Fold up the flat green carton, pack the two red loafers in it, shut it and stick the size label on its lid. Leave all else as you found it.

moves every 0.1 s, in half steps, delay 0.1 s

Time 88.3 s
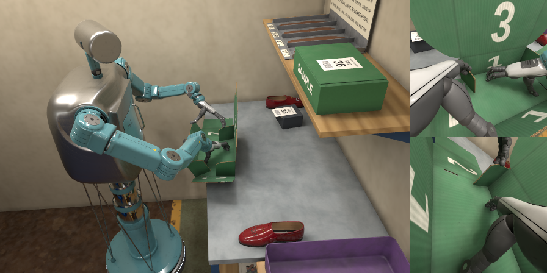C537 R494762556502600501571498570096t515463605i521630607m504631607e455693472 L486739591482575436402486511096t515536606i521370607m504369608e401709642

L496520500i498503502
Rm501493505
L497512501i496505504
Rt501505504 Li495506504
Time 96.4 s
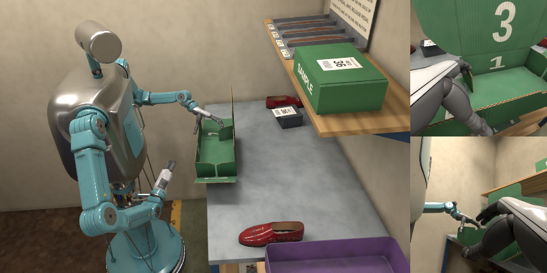C537 R441739514501535594559425528064t515507624i521586626m504587625e405696415 L485743589501576435400501501096t500511620i522370606m503368607e391713639

R491516472522532502500
R495516474522532502500
R498516476521532503500
R502516478521532503500
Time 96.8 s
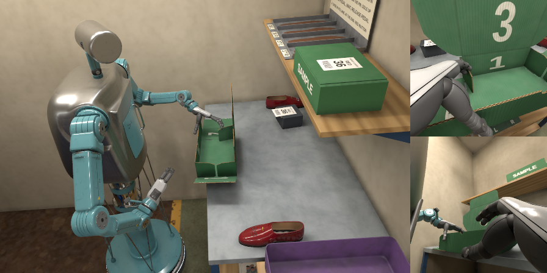C537 R440742508523520595564423501064t515507625i521586626m504587625e395701418 L485743589501576435400501501096t500511620i522370606m503368607e391713639

R504516481520532502500
R507516484520534502500
R509516485520534502500
R513516487520534502500
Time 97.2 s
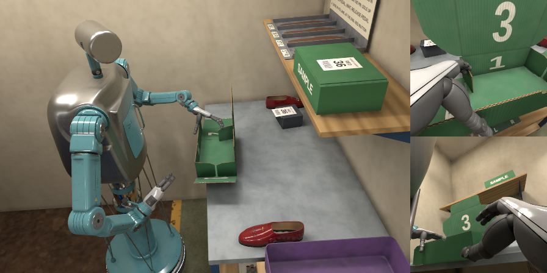C537 R442745503548505588561426471064t515507624i521586626m504587625e387710427 L485743589501576435400501501096t500511620i522370606m503368607e391713639

R514514488520532502500
R518514490520534502500
R518514492517534503500
R522512494517534503500
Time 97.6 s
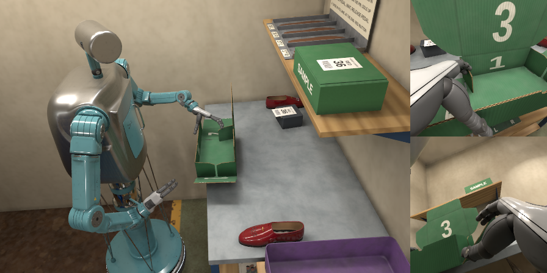C537 R446747501565496576554432450064t515507624i521586626m504587625e383714434 L485743589501576435400501501096t500511620i522370606m503368607e391713639

R524510495517534503500
R525510496517536503500
R525510496516536505500
R529510499516536505500
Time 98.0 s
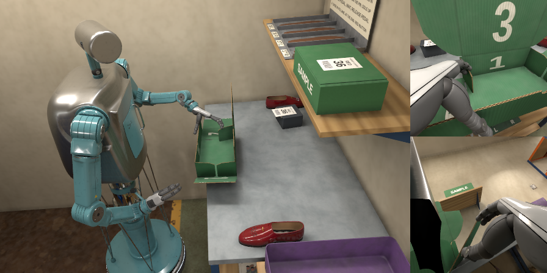C537 R452749499584489554538441428064t515507624i521586626m504587625e380721449 L485743589501576435400501501096t500511620i522370606m503368607e391713639

R531510500514536504500
R531508502513536505500
R531506502512536507500
R531504502512536507500
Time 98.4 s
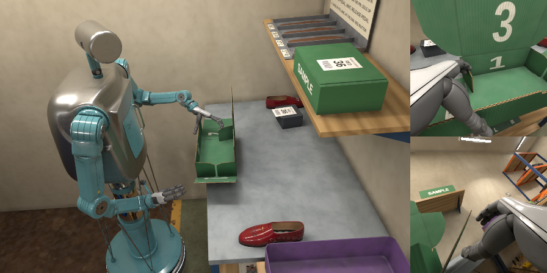C537 R458751498594487532522449417064t515507624i521586626m504587625e380724459 L485743589501576435400501501096t500511620i522370606m503368607e391713639

R534504502510536506500
R535502504509538508500e526506562
R532500505508534507500e526504558
R521500503504522505500
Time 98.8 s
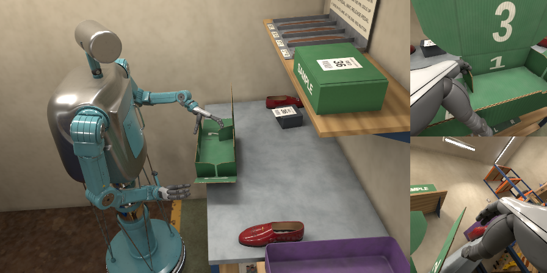C537 R464751497599491505501456410064t515507624i521586626m504587625e383726472 L485743589501576435400501501096t500511620i522370606m503368607e391713638

R509500501
hold
hold
hold
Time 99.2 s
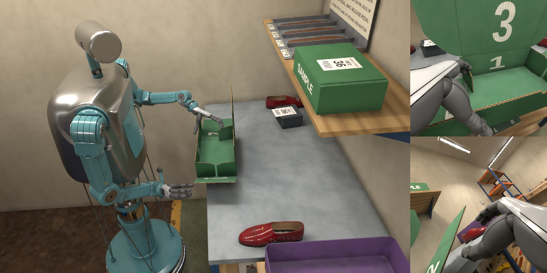C537 R466751497600492499495457410064t515507624i521586626m504587625e385726477 L485743589501576435400501501096t500511620i522370606m503368607e391713638

R525498501497500501500
R551494500495500501500
R564490501493500500500
R559490503490500501500
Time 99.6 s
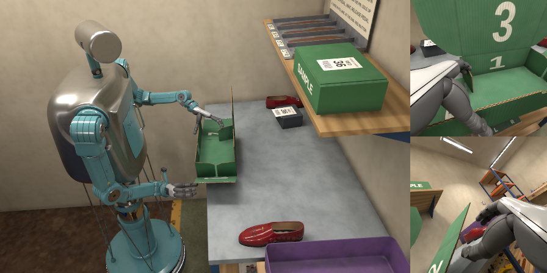C537 R475750497600492499495454411064t515507624i521586626m504587625e390727478 L485743589501576435400501501096t500511620i522370606m503368607e391713638

R537488508479498499500
R515486514469498500500
R503482514465496500500
R502480515463496499500
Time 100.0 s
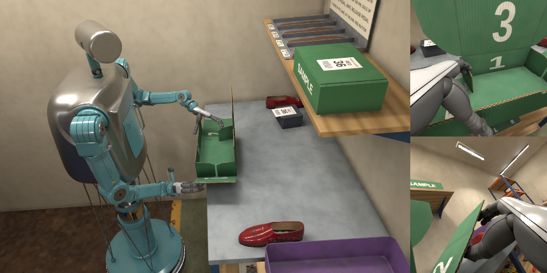C537 R479747499600492502497438421064t515507624i521586626m504587625e394727477 L485743589501576435400501501096t500511620i522370606m503368607e391713638

R502482515463496499500
R502482515463498499500e506500474
R502482515463498499500e506498471
R502482515463496499500
